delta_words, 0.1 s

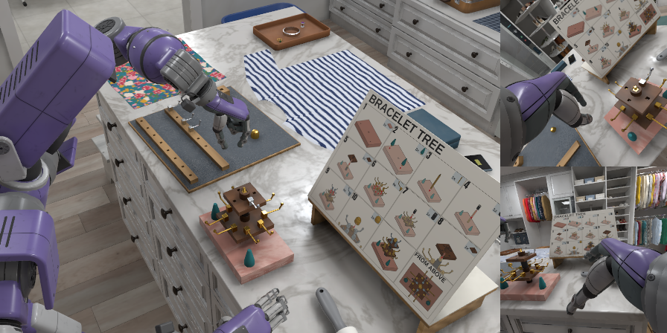R -6 863 612, 8 64 77, 88 -41 25, 96, tips 15 -12 123, 21 106 124, 4 106 125, -13 107 122. L -43 785 1020, -1 100 -1, -98 -1 -20, 11, tips 15 -29 125, 15 -65 126, 7 -44 74, -10 -40 66. Base. Camera 1904, 0 64 77, 100 0 0

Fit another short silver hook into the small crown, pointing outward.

R right 0 tipaway 0t500500500i500500500m500500500r500500500 L left 19 down 4 away 58 cw 10 close 1t500500500i500500500m500500500r500500500 B500500500
